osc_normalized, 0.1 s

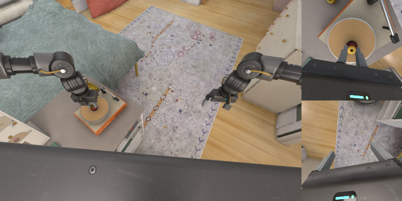R 482 -299 135, 1 -1 -100, 0 100 -1, 110. L 429 371 119, 0 0 -100, 10 -99 0, 24. Base. Camera 117 36 753, 51 2 -86, 8 -100 2

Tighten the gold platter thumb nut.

[0.000, 0.000, 0.000, 0.000, 0.000, 0.000, -1.00, 0.000, 0.000, 0.000, 0.000, -0.002, -0.321, 1.00, 0.000, 0.000, 0.000]
